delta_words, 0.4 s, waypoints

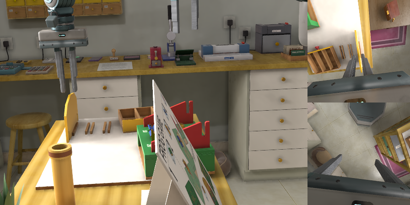R 118 157 1680, 0 100 0, -58 0 -82, 128. L -254 268 1206, 1 100 0, -100 1 -5, 20. Base. Camera 406, -1 26 97, 100 4 0

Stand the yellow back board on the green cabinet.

R right 0 tipaway 0 L left 1 down 52 near 1 tipaway 1 tipleft 1
